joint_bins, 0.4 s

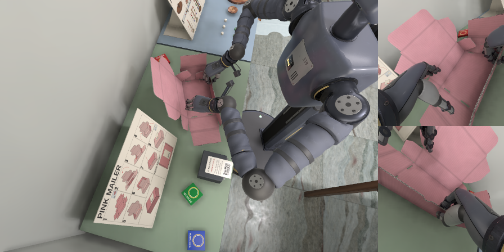R joints 23 52 -61 135 11 -78 66, 385 -164 54, 0 0 -100, 99 10 0, 0, tips 15 41 122, 17 53 124, 4 54 124, -12 55 122, -27 54 110. L joints 71 37 -97 119 33 -56 75, 456 11 108, -3 -18 -98, -89 44 -5, 96, tips 15 12 123, 21 -104 125, 4 -106 125, -12 -107 122, -28 -104 102. Torso joints 694. Base. Camera 546 470 973, -3 -38 -92, -100 6 1

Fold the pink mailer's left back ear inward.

128 128 128 128 128 128 128 0 128 128 128 128 130 129 128 128 128 128 128 128 128 128 128 112 139 141 143 109 92 175 255 128 128 128 128 128 128 128 128 128 128 128 128 128 128 128 128 128 128 128
